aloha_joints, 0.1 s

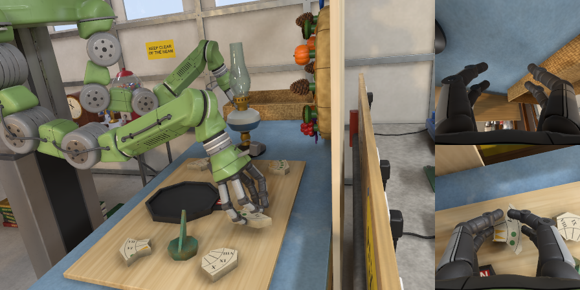R joints -8 18 44 49 142 103 -108, 707 -140 60, 45 -5 -89, -12 -99 0, 5, tips 18 -14 142, 18 8 141, -18 32 146, -18 -32 146. L joints 43 -23 84 64 137 124 37, 432 523 124, 31 29 -90, -55 83 8, 68, tips 18 42 147, 18 -42 146, -18 -42 146, -18 42 146. Torso joints 686. Base. Camera 938 -742 446, -42 84 -34, 91 40 -12
[0.749, -0.407, 1.474, 1.112, 2.389, 2.156, 0.640, 0.54, 0.018, 0.042, 0.147, 0.018, -0.042, 0.146, -0.018, -0.042, 0.146, -0.018, 0.042, 0.146, -0.135, 0.320, 0.768, 0.861, 2.471, 1.795, -1.893, 0.04, 0.018, -0.014, 0.142, 0.018, 0.008, 0.141, -0.018, 0.032, 0.146, -0.018, -0.032, 0.146, 0.686, 0.000, 0.000, 0.000]

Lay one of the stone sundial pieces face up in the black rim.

[0.751, -0.409, 1.475, 1.114, 2.390, 2.156, 0.639, 0.54, 0.018, 0.042, 0.147, 0.018, -0.042, 0.147, -0.018, -0.042, 0.147, -0.018, 0.042, 0.147, -0.166, 0.190, 0.898, 0.954, 2.349, 1.945, -1.874, 0.04, 0.018, -0.014, 0.142, 0.018, 0.008, 0.141, -0.018, 0.006, 0.139, -0.018, -0.006, 0.139, 0.686, 0.000, 0.000, 0.000]
